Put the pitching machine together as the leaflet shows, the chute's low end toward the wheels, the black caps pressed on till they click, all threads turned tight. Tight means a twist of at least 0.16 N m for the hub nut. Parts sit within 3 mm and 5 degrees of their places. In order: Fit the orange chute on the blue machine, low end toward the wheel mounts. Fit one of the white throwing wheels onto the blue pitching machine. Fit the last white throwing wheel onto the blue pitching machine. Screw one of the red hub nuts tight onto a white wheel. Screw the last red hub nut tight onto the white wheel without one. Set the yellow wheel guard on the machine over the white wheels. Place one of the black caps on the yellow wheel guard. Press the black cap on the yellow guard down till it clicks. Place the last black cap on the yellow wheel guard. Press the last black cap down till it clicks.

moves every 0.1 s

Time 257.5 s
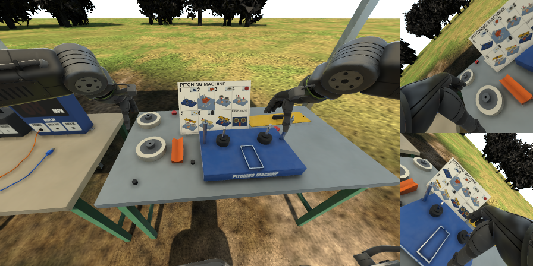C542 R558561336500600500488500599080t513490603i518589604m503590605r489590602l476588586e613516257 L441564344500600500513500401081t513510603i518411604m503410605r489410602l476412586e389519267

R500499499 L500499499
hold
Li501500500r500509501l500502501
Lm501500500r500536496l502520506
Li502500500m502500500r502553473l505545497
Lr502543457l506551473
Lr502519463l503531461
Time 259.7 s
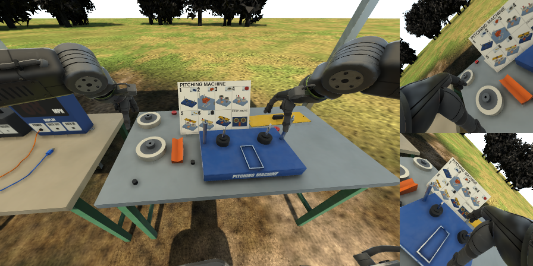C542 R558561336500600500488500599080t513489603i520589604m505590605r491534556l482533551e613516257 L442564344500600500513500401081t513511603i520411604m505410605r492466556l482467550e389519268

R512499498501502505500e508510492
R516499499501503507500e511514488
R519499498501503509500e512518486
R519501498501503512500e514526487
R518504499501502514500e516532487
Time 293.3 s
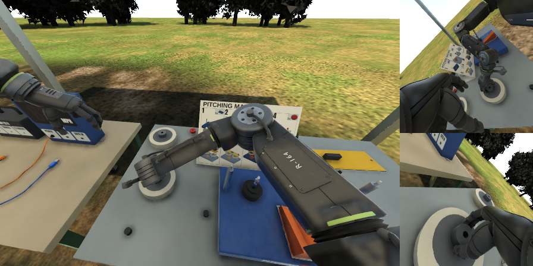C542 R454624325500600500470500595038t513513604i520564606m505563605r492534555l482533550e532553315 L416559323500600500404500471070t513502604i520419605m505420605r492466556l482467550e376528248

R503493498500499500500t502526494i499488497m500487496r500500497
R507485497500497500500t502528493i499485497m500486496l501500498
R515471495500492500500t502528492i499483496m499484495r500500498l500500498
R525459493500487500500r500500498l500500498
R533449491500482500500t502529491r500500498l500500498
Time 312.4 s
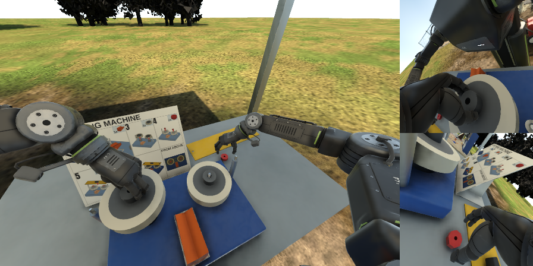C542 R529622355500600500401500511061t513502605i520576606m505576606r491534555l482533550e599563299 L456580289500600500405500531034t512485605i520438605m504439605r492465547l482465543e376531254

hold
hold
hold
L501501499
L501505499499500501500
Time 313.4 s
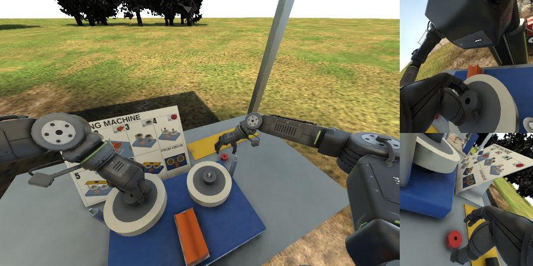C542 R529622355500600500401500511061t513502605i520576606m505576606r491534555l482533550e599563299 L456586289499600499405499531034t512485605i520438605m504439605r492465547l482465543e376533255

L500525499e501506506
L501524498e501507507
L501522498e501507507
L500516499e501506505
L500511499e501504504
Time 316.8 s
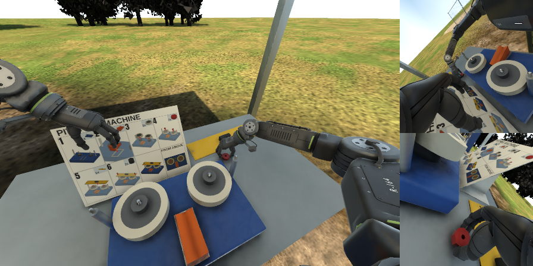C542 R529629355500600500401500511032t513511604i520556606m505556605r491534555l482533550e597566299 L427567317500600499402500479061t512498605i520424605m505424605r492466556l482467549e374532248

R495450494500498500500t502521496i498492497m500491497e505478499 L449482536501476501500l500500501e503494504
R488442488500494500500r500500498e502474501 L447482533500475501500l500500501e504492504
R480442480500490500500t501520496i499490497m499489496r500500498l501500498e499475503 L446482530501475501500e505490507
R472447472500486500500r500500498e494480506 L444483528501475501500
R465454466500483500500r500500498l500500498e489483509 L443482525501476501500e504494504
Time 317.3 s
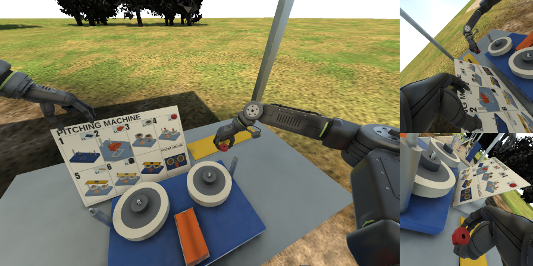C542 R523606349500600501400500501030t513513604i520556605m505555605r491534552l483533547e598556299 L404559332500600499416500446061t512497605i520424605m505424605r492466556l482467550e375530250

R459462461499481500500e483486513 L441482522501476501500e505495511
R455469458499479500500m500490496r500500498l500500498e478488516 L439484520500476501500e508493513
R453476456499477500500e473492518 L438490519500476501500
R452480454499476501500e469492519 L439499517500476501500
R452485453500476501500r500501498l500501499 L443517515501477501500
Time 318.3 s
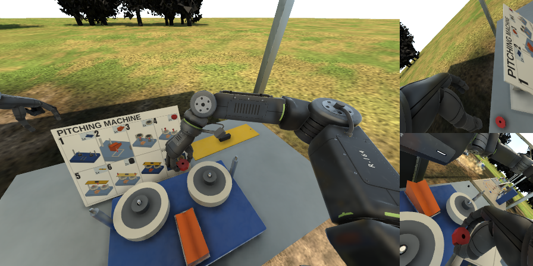C542 R482588311501600500421501438030t513513604i520556605m505555605r492535548l482534543e570548314 L361574347501600500461500408061t512497605i520424605m505424605r492466556l482467550e377536258

R452493453500476501500e440499510 L489568501501495501500
R453494453500477501500e438499506 L493568501
R457496457500479501500e440495501 L496568500501498500500
R462499462499481501500e446490497 L499567500500499500500
R473503473499486501500 L500562499
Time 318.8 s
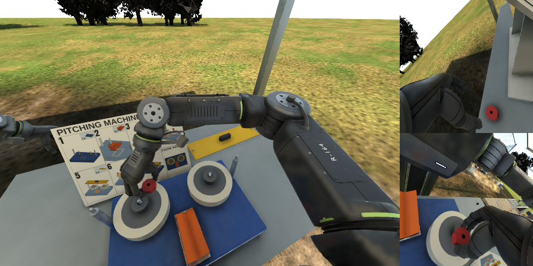C542 R461586293501600500447500415030t513513604i520556605m505555605r492535547l481535543e545545317 L358604348501600500466500406061t512497605i520424605m505424605r492466556l482467550e375549259

R484504483500492501500 L501554499
R494504491 L502540498
R499502496500499500500 L502526498
L502512498
L501504499
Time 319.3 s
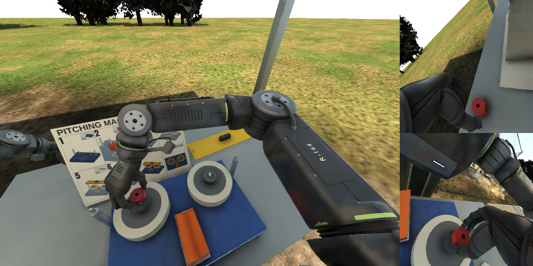C542 R457587288500600500453500412030t513513604i520556605m505555605r492535547l481535543e539545316 L357621348500600500466500406061t512497605i520424605m505424605r492466556l482467550e376557262

L501500499
hold
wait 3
R502500500 L502497499
L503497499
hold
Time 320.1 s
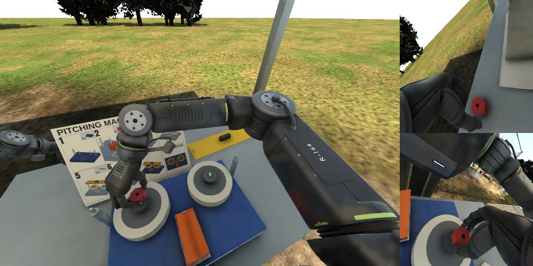C542 R457588289500600500453500412030t513513604i520556605m505555605r492535547l481535543e539545316 L358622348500600500466500406061t512497605i520424605m505424605r492466556l482467550e376557262

hold
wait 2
R500499497500500502500
R498499495500500503500
R497500495500500503500
R498502496
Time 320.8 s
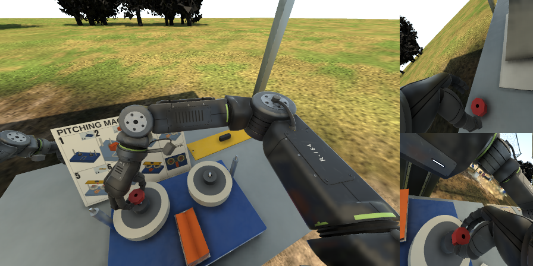C542 R456588288498600500453499412030t513513604i520556605m505555605r492535547l481535543e539546316 L358621348500600500466500406061t512497605i520424605m505424605r492466556l482467550e376557261

R500504498
R501506499
R502507499
R502507499
R501506499
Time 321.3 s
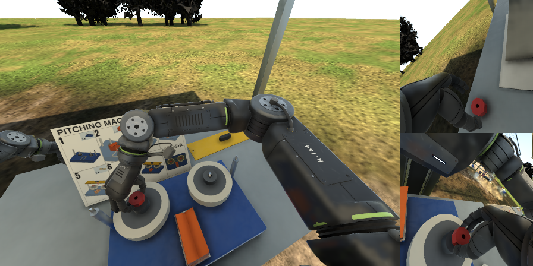C542 R456590287497600500453499412030t513513604i520556605m505555605r492535547l481535543e539547316 L358621348500600500466500406061t512497605i520424605m505424605r492466556l482467550e376557261

R501506499
R501505499
hold
hold
R501499499
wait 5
R501500499t500510499i499496499m500495498
R501501499t500501500i500499500m500499500
Rt500499500i500501500m500501500
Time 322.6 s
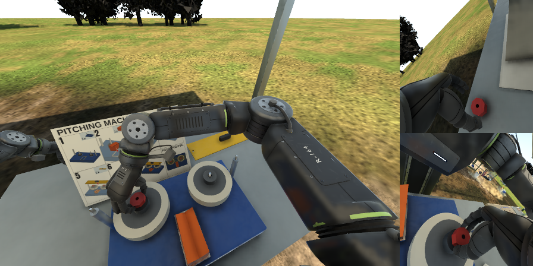C542 R456592287497600500453499412032t513511605i520556605m506555605r492535547l481535543e539548316 L358621348500600500466500406061t512497605i520424605m505424605r492466556l482467550e376557262

Rt500499500i500502500m500502500
Rt500499500i500503500m500502500
R501500501t500498500i500503500m500503500
R505498506500500499500t500493500i500511500m500512500r500500502l500499502
R507496514500500497500t500489500i500516500m500517500r500499503
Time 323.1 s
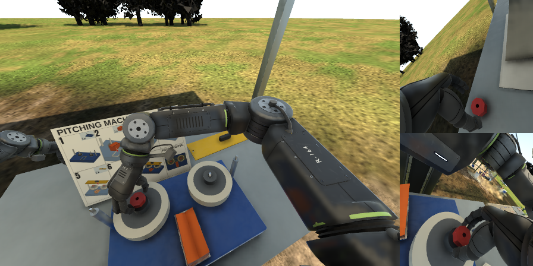C542 R456592289498600500453499412046t513506605i520565605m506564605r492535548l481535544e539549316 L358621348500600500466500406061t512497605i520424605m505424605r492466556l482467550e376557261

R500496525t500492500m500515500r500498504l501498505e494498499
R490498534t500498500r500499505l500499502e485493497
R493499537t500502500i499502500l500500501e489492497
R504500533i498495501r500501503l500500501
R523500519i499493501r500500502
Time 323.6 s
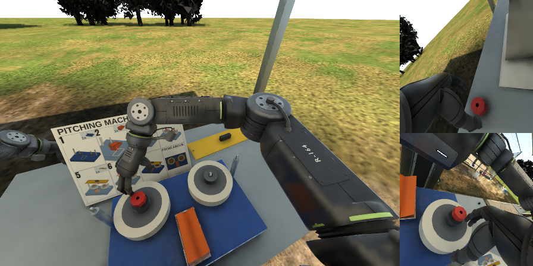C542 R455591302500600499453499412062t513502605i520579605m506576605r492534554l482533547e537546316 L358621348500600500466500406061t512497605i520424605m505424605r492466556l482467550e377557262

R536499502i500495501
R537499483i500499500l500500501
R530499471l500500501e528494501
R514500466l501500502
R498502467m501508501
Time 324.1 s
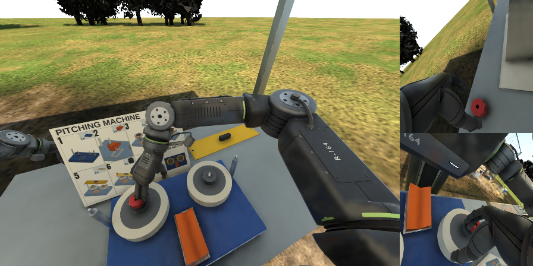C542 R467591295500600500453500412056t513503605i519575605m506568604r492534555l482533549e549545316 L358621347500600500466500406061t512497605i520424605m505424605r492466556l482467550e375556261

R481502480m501511501
R468501495m499511501
R463500514m499509500
R467501526m497501500e467503496
R484501533m498498500e481504498
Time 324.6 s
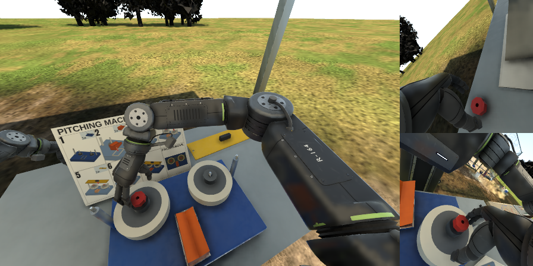C542 R455591297501600499454500411066t513503605i521583604m506581605r492534555l482533550e538546316 L358621348500600500466500406061t512497605i520424605m505424605r492466556l482467550e377557262

R503500531i498491501m499495500e500501500
R523500518i500491501
R535499501i500496500m500496500
R536499483i500501500
R530499472
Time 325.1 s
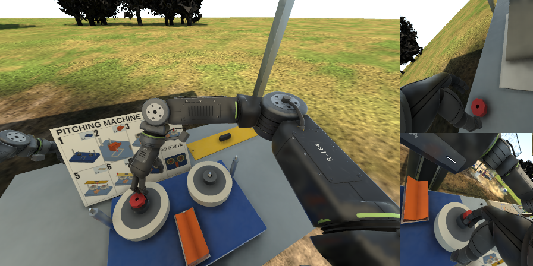C542 R465591300499600500453500412057t513503605i519574605m504570605r492534555l482533550e546546316 L358621348500600500466500406061t512497605i520424605m505424605r492466556l482467550e376556261

R515501467
R499501467m502509501e494495499
R480502479m501511501
R467501495m500512501
R463501514m499509500
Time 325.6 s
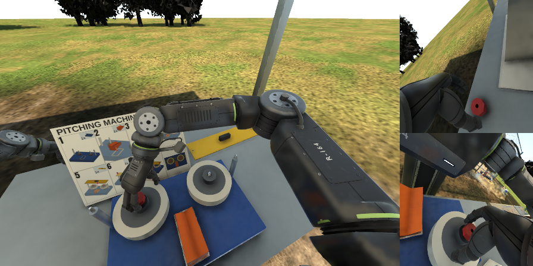C542 R460591293500600500454500411063t513503605i520576605m508582605r492534555l482533550e544545317 L357621348500600500466500406061t512497605i520424605m505424605r492466556l482467550e376557262

R467501527
R484500533m498497500
R503500531i498491501m499495500e500500500
R523499517i500490501m499495500e519498503
R535499501i500496501e530498504
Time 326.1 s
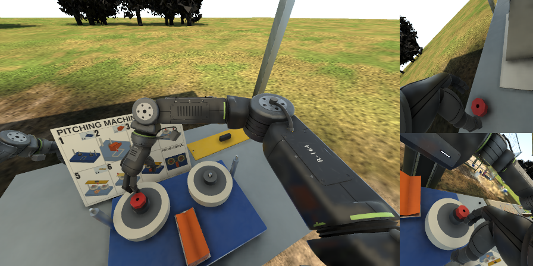C542 R459592303500600499453499412060t513503605i520574605m505577605r492534555l482533550e539547316 L358622348500600500466500406061t512497605i520424605m505424605r492466556l482467550e376557261

R536500483i501500500e534498503
R530500472i501503500
R515500466
R499501467i500501500m502509501
R479502477m502512501
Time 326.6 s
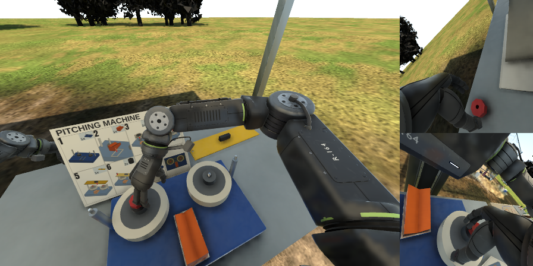C542 R466592292500600500453500412057t513503605i520575606m506570605r492534555l482533550e548546317 L357621348500600500466500406061t512497605i520424605m505424605r492466556l482467550e375557261

R467501489m501512501e467501498
R472501498m499509500e472498497
R485500501e484498498
Rm499498500e494499499
Rm499495500
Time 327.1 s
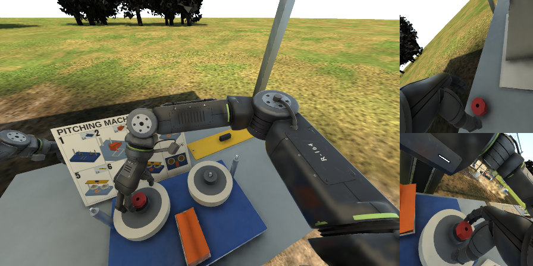C542 R458592292500600500453500412062t513503605i520576605m506580605r492534555l482533550e540545316 L358621348500600500466500406061t512497605i520424605m505424605r492466556l482467550e376557261

hold
R499499501
R490499513
R484499526i499499500m500499500
R491499534i499497500
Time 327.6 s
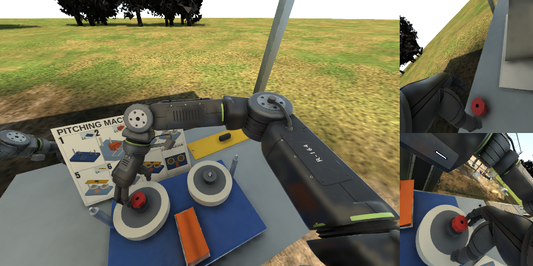C542 R454592297500600499453499412063t513503605i520581605m505576605r492534555l482533550e537546316 L358621348500600500466500406061t512497605i520424605m505424605r492466556l482467550e376557262

R505500532e500498500
R524500519i499492501e518490502
R535500501i500497500e532486502
R537499483i501500500e534491502
R530499471i501502500e528494501
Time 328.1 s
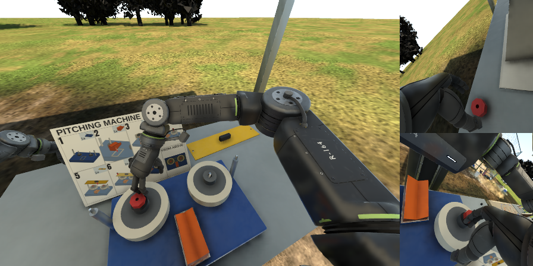C542 R465592301499600500453500412057t513503605i520574605m504570605r492534555l482533550e545543316 L358621348500600500466500406061t512497605i520424605m505424605r492466556l482467550e376557261

R515500467e512496500
R499501468m502508501
R480502480m501511501
R468501494m500512501
R463501513m499510500
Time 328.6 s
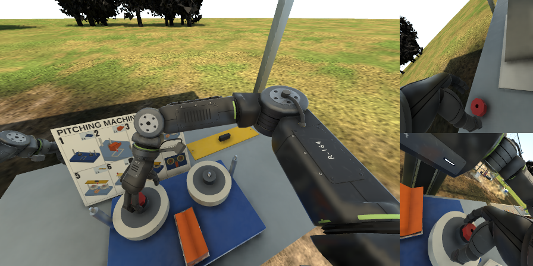C542 R460592293500600499454500411063t513503605i520576605m508582605r492534555l482533550e543542317 L357621348500600500466500406061t512497605i520424605m505424605r492466556l482467550e376557262

R467501526e467505496
R483500533m497498500
R501500532i497491501m499495500
R514499520i498490501m499495500
R517499508i500496500m500496500
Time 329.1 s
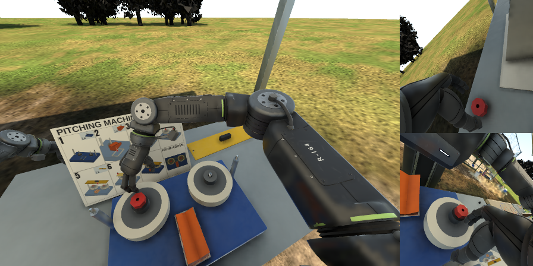C542 R457592304500600499453499412060t513503605i519574605m505577605r492534555l482533550e538544315 L358621348500600500466500406061t512497605i520424605m505424605r492466556l482467550e376556261

R512499503i501500500
R505500505i501502500
R489500500
R477500490
R476500474e476496495
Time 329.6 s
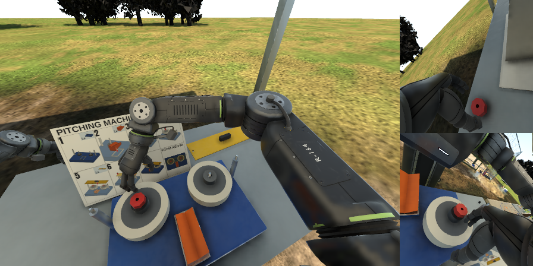C542 R454592303500600499453500412060t513503605i520575605m505576605r492534555l482533550e537545315 L358621348500600500466500406061t512497605i520424605m505424605r492466556l482467550e376557261

R486499464
R505499459
R519499463500497501500
R520500475500483501500e503502501
R512500487500467500500e480503496
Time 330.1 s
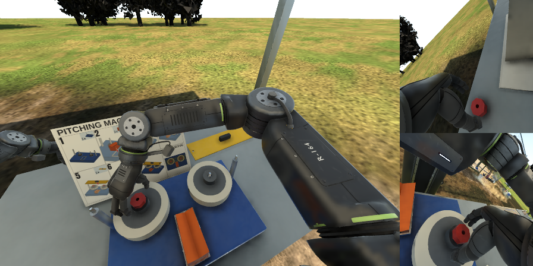C542 R456593289500600500463500407060t513503605i520575605m505576605r492534555l482533550e536543315 L358621348500600500466500406061t512497605i520424605m505424605r492466556l482467550e376557262

R504500495500455499500e464495490
R500499498499453499500e454465478
R501498499499467500500e465458478
R501498500500484500500
hold
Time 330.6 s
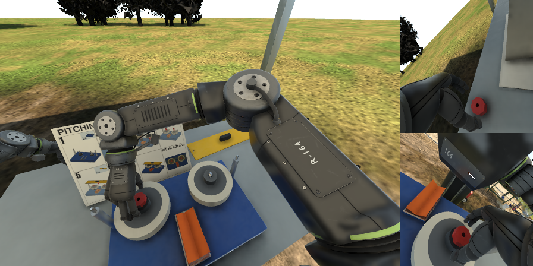C542 R457592289500600500512500401060t513503605i520575605m505576605r492534555l482533550e523532309 L358621348500600500466500406061t512497605i520424605m505424605r492466556l482467550e377557262

hold
hold
Rt500502500i500497500m500497500
Rt500504500i500495500m500495500
Rt500504500i500495500m500495500
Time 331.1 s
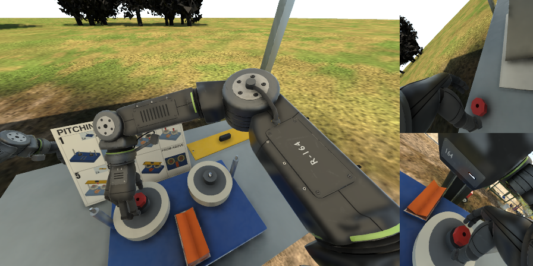C542 R456592289500600500512500401056t513504605i520573605m505573605r492534555l482533550e522532309 L358621348500600500466500406061t512497605i520424605m505424605r492466556l482467550e376557261

Rt500504500i500495500m500495500
Rt500504500i500495500m500495500
Rt500504500i500495500m500495500
Rt500504500i500495500m500495500
Rt500504500i500495500m500495500
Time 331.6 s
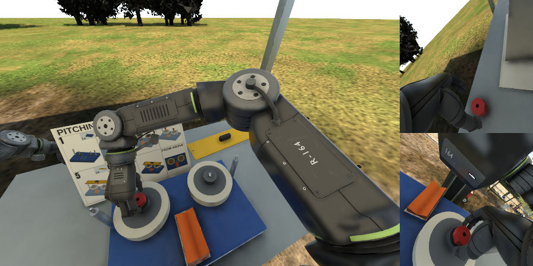C542 R456592289500600500512500401041t513511605i520564605m505565605r492534555l482533550e522532309 L358621348500600500466500406061t512497605i520424605m505424605r492466556l482467550e376557261

Rt500504500i500495500m500495500
Rt500504500i500495500m500495500
Rt500504500i500499500m500499500
Rt500505500
Rt500505500i500501500m500501500
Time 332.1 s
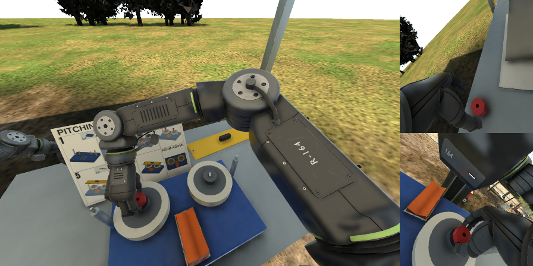C542 R456592289500600500512500401033t513516605i520562606m505563606r492534555l482533550e522532309 L358621348500600500466500406061t512497605i520424605m505424605r492466556l482467550e376557262

Rt500502500
Rt500510498i499493499m500493498l500500499
Rt501520494i498486497m500487496r500500498l500500498
R502500499500503500500t503528490i498483495m500484494
R502500499500521500500t503528490r500500497l500500498e520512511
R502500499501543500500t503529490i498483496m500485495l500500498e538518518
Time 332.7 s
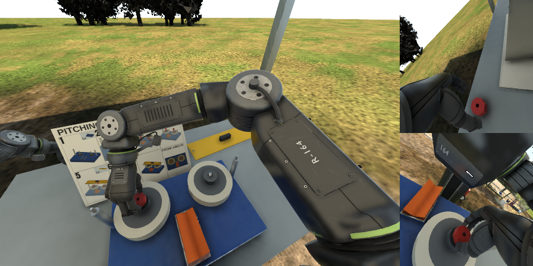C542 R457593289501600500498500400029t512519604i520560605m505560605r492534552l482533547e525533310 L358622348500600500466500406061t512497605i520424605m505424605r492466556l482467550e377557262

R502499500501559501500i498484496r500500498e551517519
R502499499500565501500r500500498l501501498
R501499499499566501500
R501499499499566501500t506529490r500500498l500500498e527446484
R501499498500566501500
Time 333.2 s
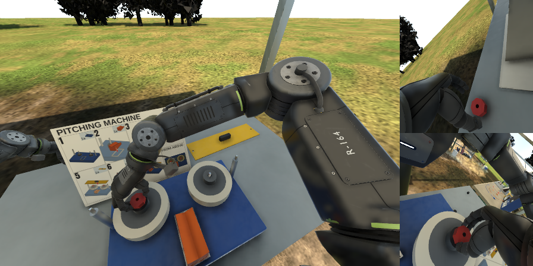C542 R456593288501600500416501445029t511519604i520560605m506560605r492534550l482534545e543528312 L358621348500600500466500406061t512497605i520424605m505424605r492466556l482467550e376557261

R501499498500565501500t506529489m499485495r500501498l500500498
R501499498500556501500
R502499499500545501500
R502499499500538500500
R502499500501534500500t509531489i498486496m499486495r499501499l500501500e455473423
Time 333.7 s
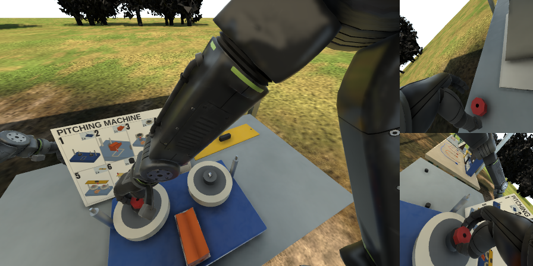C542 R456593288500600499401500517028t509518604i520558605m505560605r492535548l482534543e527492279 L358622348501600500466500406061t512497605i520424605m505424605r492466556l482467550e376557261

R502499500501524500500
hold
R502499500501504500500
hold
hold
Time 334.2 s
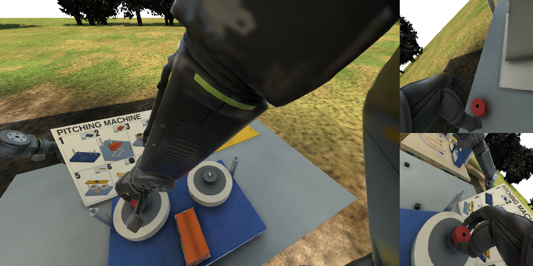C542 R457593289500600499405500532028t513518604i520560606m504559605r491535547l482535543e520489266 L358621348500600500466500406061t512497605i520424605m505424605r492466556l482467550e376557262

Rt504523493i499488497m501490497r500501499
Rt501508498i500496499m500497499r500501500
Rt499499500i500501500m500501500r500499500
Rm500501500r500499500
Rt500498500i499501500m500501500
Rt500498500i500502500m500502500
Rt500494500i500505500m500505500r500500501l500499501
Rt500491500i500510500m501512500r500498502l500499503
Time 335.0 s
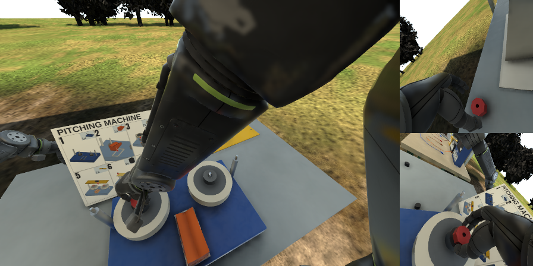C542 R457592289500600500405500532040t512513605i520565606m504565606r491535548l482534544e520489266 L358621348500600500466500406061t512497605i520424605m505424605r492466556l482467550e376557262

Rt500493500i500507500m501508500r500499505
Rm501504500l501499505
R501499499500497500500t500499500r500500503
R501499498500481500500r500500502l500499503
R501500497499463500500r500500502
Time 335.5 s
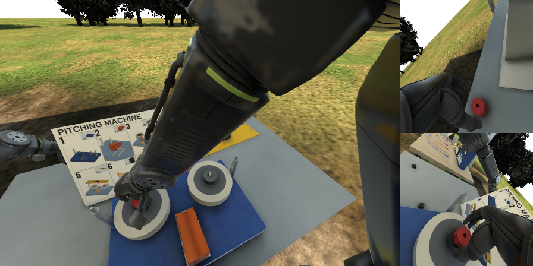C542 R457592288501600500402501520051t512507604i520571606m505571606r492534553l482533549e522489270 L358621348500600500466500406061t512497605i520424605m505424605r492466556l482467550e377557262

R501500499500450500500t500501500l500500501
R502500503500446501500r500500502
R502500506501446501500e547609591
R502500504500446501500e521600559
R502499500500445501500e496579533
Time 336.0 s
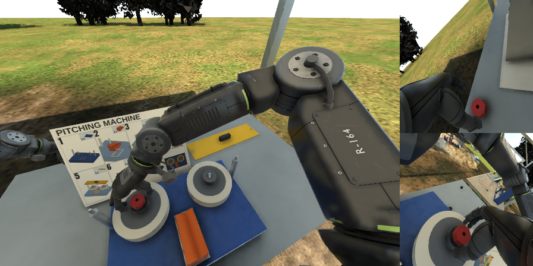C542 R456593288501600501418501443050t512508604i520571606m505571606r492533556l482533550e544524310 L358621348500600500466500406061t512497605i520424605m505424605r492466556l482467550e376557261

R501499498499444501500
R502499499499444500500e469544507
R502500499499444500500
R501500498500444500500e454509491
R501500497500447500500e449469478
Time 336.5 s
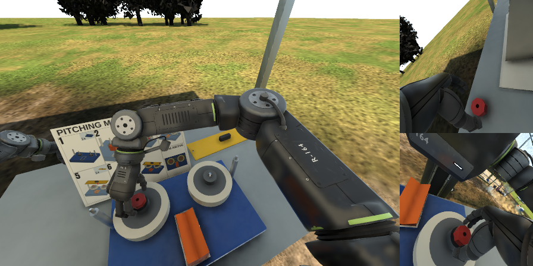C542 R456593288499600499488499401050t512508604i520571606m505571606r492533556l482533550e532543314 L358621348500600500466500406061t512497605i520424605m505424605r492466556l482467550e376557261

R501499498501463500500e460458477
R501498499501481500500
hold
hold
hold
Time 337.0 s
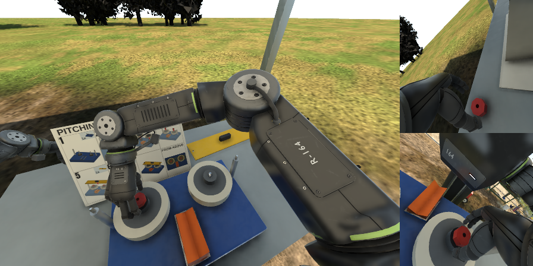C542 R457592289500600500513500401050t512508604i520571606m505571606r492533556l482533550e523532309 L358621348500600500466500406061t512497605i520424605m505424605r492466556l482467550e376557261

Rt500503500i500499500m500497500
Rt500505500i500497500m500495500
R501500499t500505500m500495500
Rt500504500i500496500m500494500
Rt500504500i500495500m500494500
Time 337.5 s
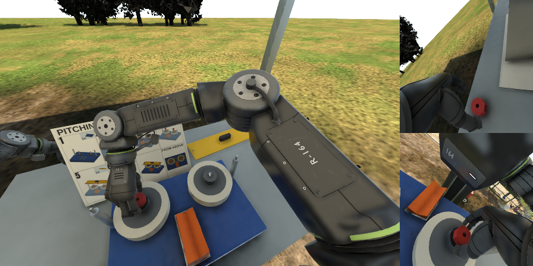C542 R457592289500600500513500401040t513513605i520567606m505564606r492533556l482533550e523532309 L358621348500600500466500406061t512497605i520424605m505424605r492466556l482467550e376557261

Rt500504500i500495500m500494500
Rt500504500i500494500m500494500
Rt500504500i500493500m500499500
Rt500499500i500493499
Rt500505499i500496499m500495498
Rt501516497i499492498m500490497r500500498l500500498
Rt502524493i499489497m500487495l501500498
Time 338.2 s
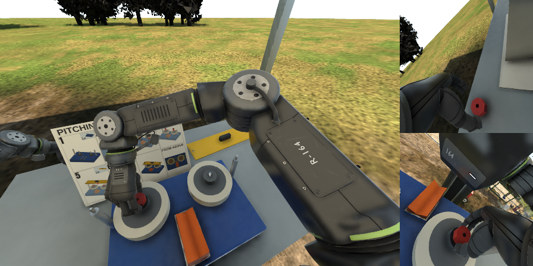C542 R457592289500600500513500401031t513516605i520560606m505560606r492533555l482533550e523532309 L358621348500600500466500406061t512497605i520424605m505424605r492466556l482467550e376557262

R501499499500502500500t502522494m500489496r500500497
R501499499500512500500i498489497m500488496l501501498e508504505
R501499499500523500500r500500498e519509510
R501499499500531500500r500500498l500500498e527513513
R501499499500534500500t501523494i498488497m500487496r500500498l500500498e529513512
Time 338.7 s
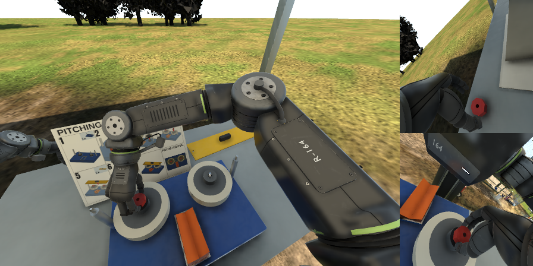C542 R457593289500600500491500400029t513517604i520559605m505560605r492533552l482534546e528535311 L358622348500600500466500406061t512497605i520424605m505424605r492466556l482467550e376557262

R501499499500534500500t501521494i499489497m500488496r500500498e529510510
R501499499500534501500r500500498l500500498e528507508
R501499499500534501500r500501498
R501499500500535501500l500501498
R501499500500535500500r500501499e519477496
